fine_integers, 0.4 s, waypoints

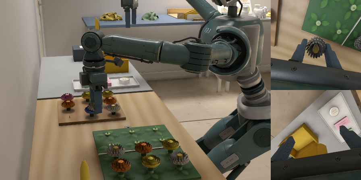R 490 -137 271, 0 0 -100, 0 100 0, 110. L 433 557 115, 0 1 -100, -56 83 1, 42. Base. Camera 73 1554 529, 22 -92 -32, -97 -23 0
49024,-13702,27131,2,-31410,-19,11000,43276,55707,11487,-9268,30009,146,4205,0,0,0

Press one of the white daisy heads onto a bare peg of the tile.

49019,-13697,27137,2,-31417,-7,11000,37085,60846,10914,-9182,30058,201,3980,12,5,-6
